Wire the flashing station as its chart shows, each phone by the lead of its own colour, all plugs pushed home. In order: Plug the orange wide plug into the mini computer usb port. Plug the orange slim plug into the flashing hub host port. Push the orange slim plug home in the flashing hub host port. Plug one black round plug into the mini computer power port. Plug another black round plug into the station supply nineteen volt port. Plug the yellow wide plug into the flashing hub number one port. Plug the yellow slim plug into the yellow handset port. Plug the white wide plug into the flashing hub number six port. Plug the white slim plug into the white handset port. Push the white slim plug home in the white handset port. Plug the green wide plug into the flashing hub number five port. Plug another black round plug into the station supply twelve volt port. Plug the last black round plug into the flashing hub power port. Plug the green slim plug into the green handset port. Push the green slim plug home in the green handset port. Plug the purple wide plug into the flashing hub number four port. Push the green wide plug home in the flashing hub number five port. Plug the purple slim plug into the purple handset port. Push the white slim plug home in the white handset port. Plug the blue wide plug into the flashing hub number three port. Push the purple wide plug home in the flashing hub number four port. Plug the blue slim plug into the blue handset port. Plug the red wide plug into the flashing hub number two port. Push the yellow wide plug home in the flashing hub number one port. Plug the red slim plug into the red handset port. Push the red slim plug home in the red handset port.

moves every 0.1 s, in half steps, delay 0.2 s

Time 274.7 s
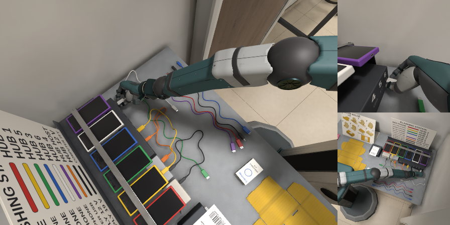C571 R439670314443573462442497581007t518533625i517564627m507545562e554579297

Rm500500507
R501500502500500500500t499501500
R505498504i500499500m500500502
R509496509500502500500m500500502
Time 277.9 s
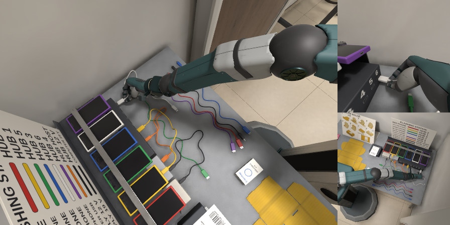C571 R444671318442573464444497583000t515538625i516557625m506543574e554574299

Rt500504499i500496499
R500498500t500503499i500498499m500500497
R498498501t500502500i500499500
R496500502
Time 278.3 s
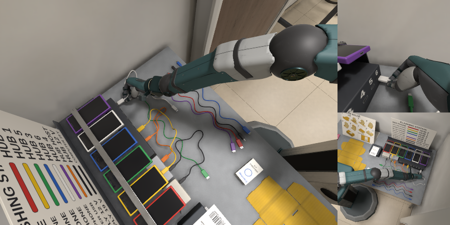C571 R444671318442573464444497583000t515539624i516555625m506543571e554574299

R495500503t500501500i500499500m500500501
R494500501
R494500497t501502499m500500502
R494500494
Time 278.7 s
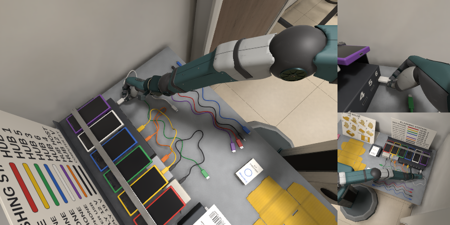C571 R443671319442573464444497583000t514539625i516556626m506544570e554575299

R493500492500498500500m500500502
R491500491t502501500
R491500491
R490498490
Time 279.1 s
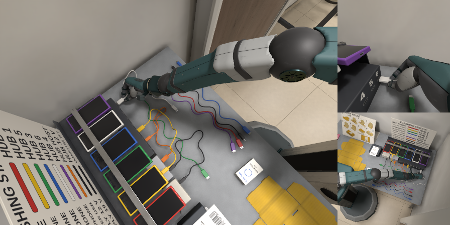C571 R443671318443573464444497583000t513540624i516557626m506544572e554576299

R488498486501498502500
R487498484
R486500483
R489500488500498500500
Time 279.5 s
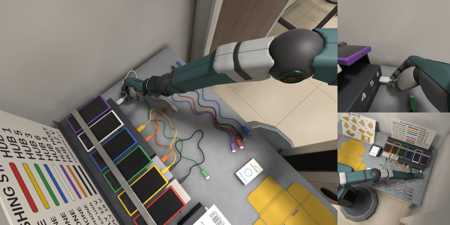C571 R442671318443573463443497582000t512540624i516558626m506544572e554577298

R489498488
hold
hold
hold
hold
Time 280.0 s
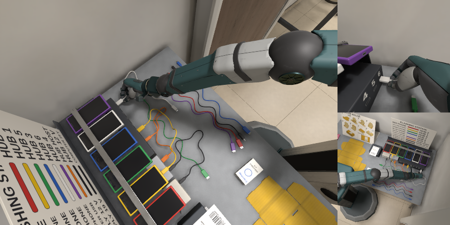C571 R442671317443574463443497582000t512540624i516558626m506544572e554577298

hold
R490498490
hold
R492498490
R494498494499500503500
R496500497t503499500m500500501
R499500498500500500500t503496501i500500499
R500498500500500500500t503493501i500504500m500500502
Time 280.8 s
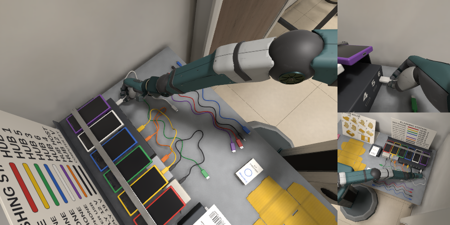C571 R442671317443573463443497582000t512540624i516558626m506544572e554577298

R500498500t502492501i499505500
R502498504t502493500i499505500
R506500506t501495500i499504500
R506500506500502500500t500499500i500502500
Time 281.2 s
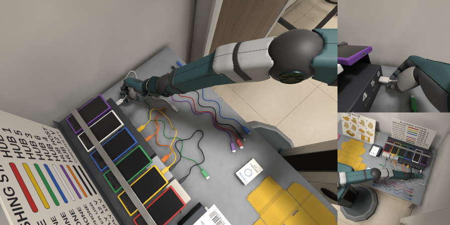C571 R442671318443573463444497583002t514534625i516560625m506544574e554576298

Ri500501500
R500500500500500500500t500501500
hold
R501500497
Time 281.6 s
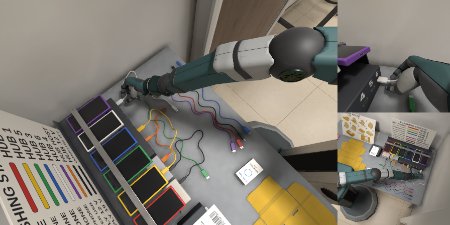C571 R443671319442573464444497583007t515531625i515562625m506544574e554576299

hold
hold
R504490503
R507480505
R509470509500502500500
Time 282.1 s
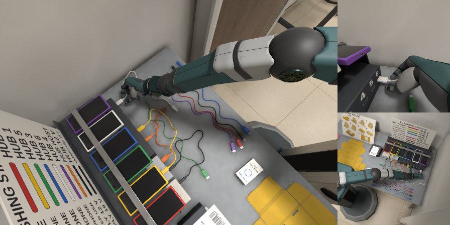C571 R443671318442573464444497583007t515531625i515562625m506544574e554575299

R512464509
R517458511500502500500
R520458512500502500500
R513472507
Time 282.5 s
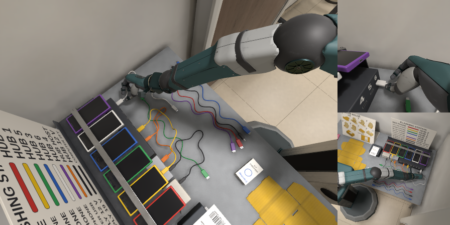C571 R445665320442573464445497583007t515531625i515562625m506544574e553568300

R504488503
hold
hold
hold
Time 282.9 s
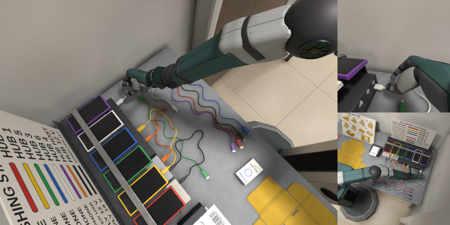C571 R448660322441573465446497584007t515531625i515562625m506544574e553560301

Rt500495501i499506502
Rt500483502i499521503
Rt500468501i499533501
Rt500463498i500536497
Rt500471496i501525495
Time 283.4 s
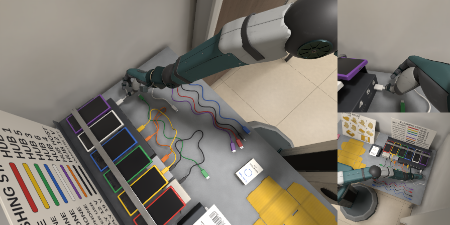C571 R447660322441573465446497584010t515529625i515565626m506544574e553560301

hold
hold
hold
hold
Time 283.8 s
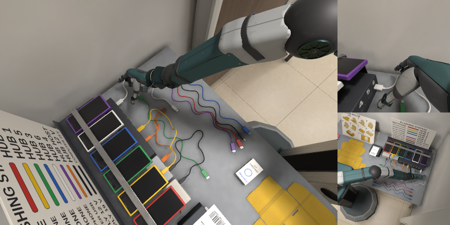C571 R447660322441573465446497584066t515492624i515601625m506544574e553560301

R504498498502498499500t500502501i500499500
R517486486513488495500t500515501i500489500
R533474473528478489500t500517499i500489500
R546474463537468484500
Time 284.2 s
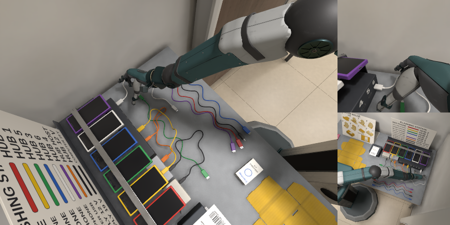C571 R448659321442574465445496583068t515489623i515600626m506544574e553559301

R550482459540464482500t500509494i499492489
R551490456543460483500t501510487i501488482
R551492456543460483500t501510485i501489483
R553494455543460483500t501511488i501491491
